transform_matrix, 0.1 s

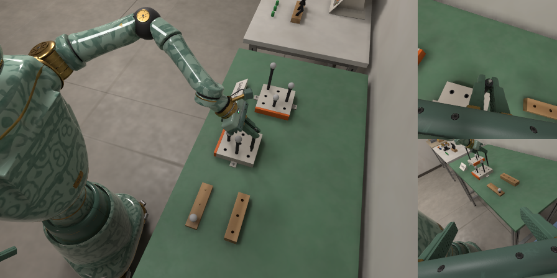R 278 -316 297, 52 70 -49, 80 -60 -3, 110. L 714 209 168, 73 -6 -68, -9 -100 0, 10. Base. Camera 669 -350 907, -11 56 -82, 99 17 -1
right matrix: 0.313 0.798 0.515 0.278 0.376 -0.602 0.704 -0.316 0.872 -0.027 -0.489 0.297; gripper: 0.110
left matrix: 0.674 -0.086 0.734 0.714 -0.060 -0.996 -0.061 0.209 0.736 -0.003 -0.677 0.168; gripper: 0.010
base: 0.000 0.000 0.000

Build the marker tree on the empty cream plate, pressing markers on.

right matrix: 0.313 0.798 0.515 0.278 0.376 -0.602 0.704 -0.317 0.872 -0.027 -0.489 0.296
left matrix: 0.674 -0.006 0.739 0.719 -0.009 -1.000 0.000 0.259 0.739 -0.006 -0.674 0.166; gripper: 0.000
